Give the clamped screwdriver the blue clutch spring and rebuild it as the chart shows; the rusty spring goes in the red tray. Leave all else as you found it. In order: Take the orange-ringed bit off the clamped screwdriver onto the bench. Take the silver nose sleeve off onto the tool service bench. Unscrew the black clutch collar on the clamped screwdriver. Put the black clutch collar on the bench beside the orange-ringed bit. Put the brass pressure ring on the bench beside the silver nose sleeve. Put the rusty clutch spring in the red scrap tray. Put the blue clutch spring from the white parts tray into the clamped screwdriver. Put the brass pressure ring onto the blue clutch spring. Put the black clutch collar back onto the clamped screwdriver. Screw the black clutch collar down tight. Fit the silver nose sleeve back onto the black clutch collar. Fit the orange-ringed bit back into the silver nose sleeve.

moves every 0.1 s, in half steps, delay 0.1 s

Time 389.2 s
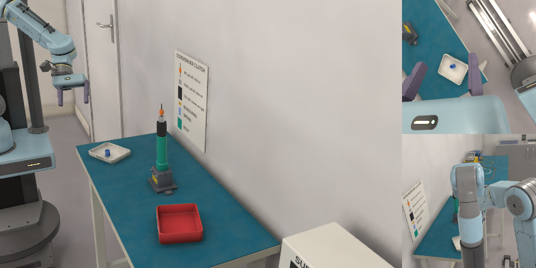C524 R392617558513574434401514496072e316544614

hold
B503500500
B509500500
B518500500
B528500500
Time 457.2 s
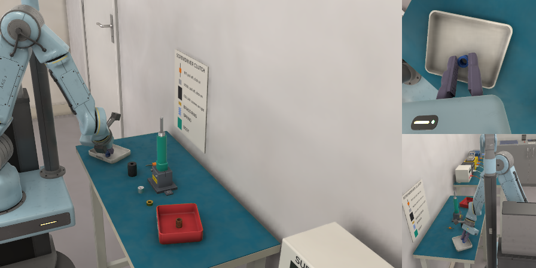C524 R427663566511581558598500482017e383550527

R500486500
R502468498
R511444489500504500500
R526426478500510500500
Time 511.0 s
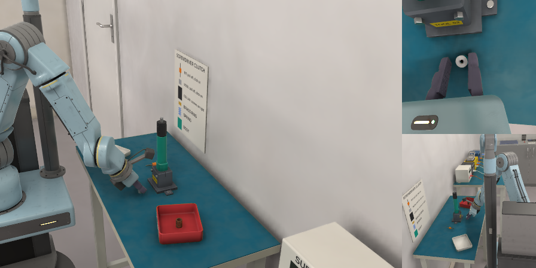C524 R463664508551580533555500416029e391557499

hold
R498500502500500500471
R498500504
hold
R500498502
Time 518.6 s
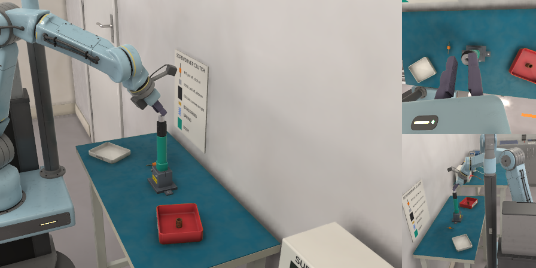C524 R477607521547580538563500422013e375547516

R500502500
hold
R502502500
hold
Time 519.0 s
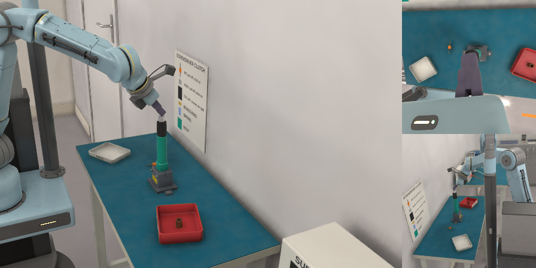C524 R476607521547580538563500422000e374547516

hold
hold
R500508502
R502516502500500502500
R502518502498500502500
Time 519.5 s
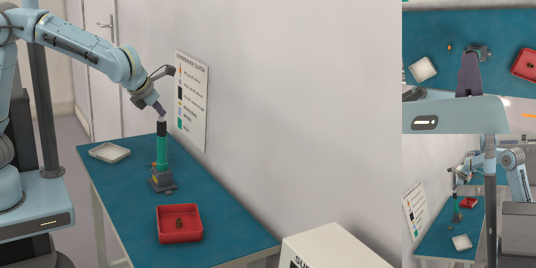C524 R476608521547580538562500422000e375547516

R504524502498500504500
R504530504
R506536504
hold
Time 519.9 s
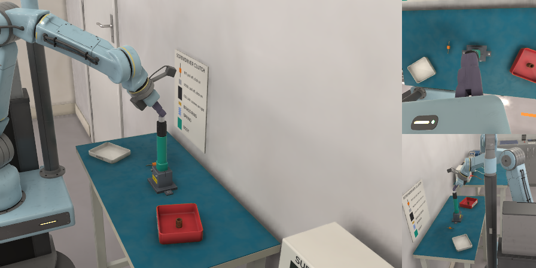C524 R477608521548580537562499422000e375547516

R506534506500500506500
R506534506
hold
R506532506
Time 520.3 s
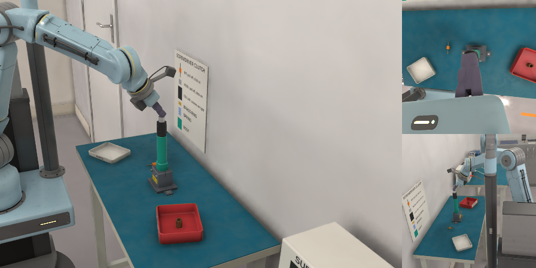C524 R477609521548580536562499422000e375547516

R504524504
R502516504502498504500
R500506502502500502500
R498496500502500500500
R498488500
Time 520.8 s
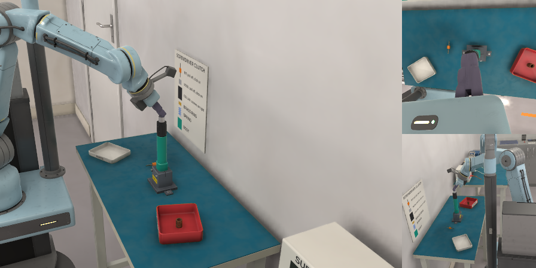C524 R477608521547580537562500422000e375547516

R498482500
R500488500
hold
hold
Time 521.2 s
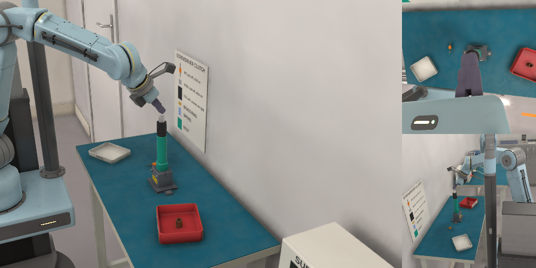C524 R476606521547580538562500422000e374547516

hold
R499494508498504504524
R499490516493508512500
R496490532484514523500
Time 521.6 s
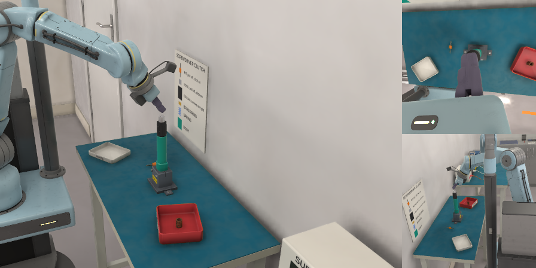C524 R476605522546581536561500421000e374547517

R495500544478520532500
R490534549475520534500
R487572547478518532500
R487592543482514529500
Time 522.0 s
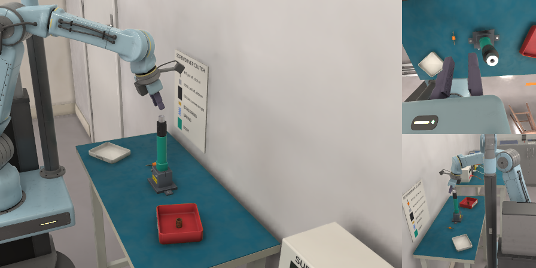C524 R475609532529594517549500413024e378548522

R485594539486512527500
R483598539488512527500
R483598539488510525500
R485594537488510525500
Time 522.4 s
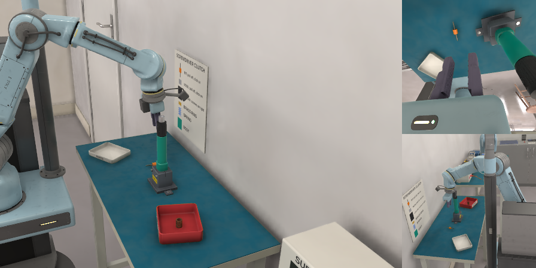C524 R471630541510599505541500409024e388552528

R487594537490510525500
R490590529493508520500
R491580519495504514500
R495558510497502508500
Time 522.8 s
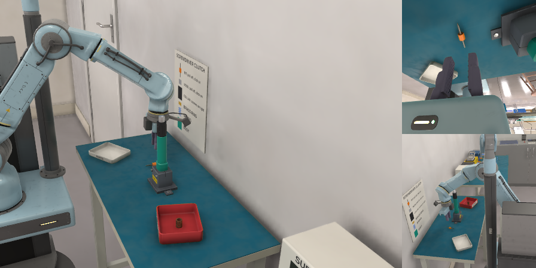C524 R469650548494600498535500406024e400559535

R500538504
R498518500
hold
hold
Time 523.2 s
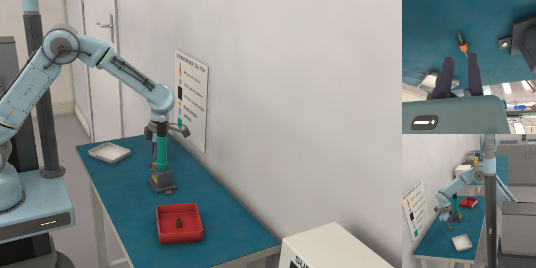C524 R468657549492600497535500406024e405563537

hold
R500508500
R498518502
R498530502
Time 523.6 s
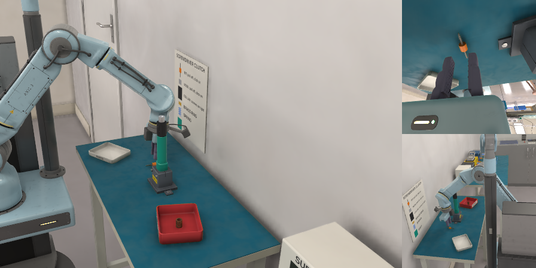C524 R468658549492600497535500406024e405563537

R498534502
R498530500
R498520500
hold
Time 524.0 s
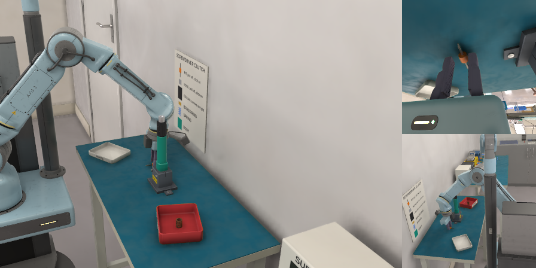C524 R468665549492600497535500406024e408565538

hold
R500500500
hold
R500500500500500500476
R498500502
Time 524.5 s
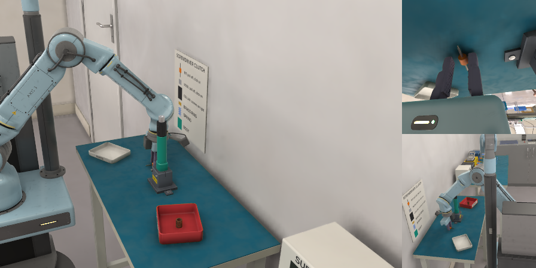C524 R468666549492600497535500406024e408566538

R498500504
hold
R500498500
R500486500
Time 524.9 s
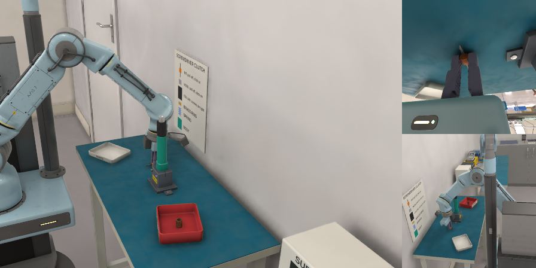C524 R467666549492600497535500406012e408565538

R500468498500498498500
R499444488503496490500
R498426474507496482500
R493414455512492469500
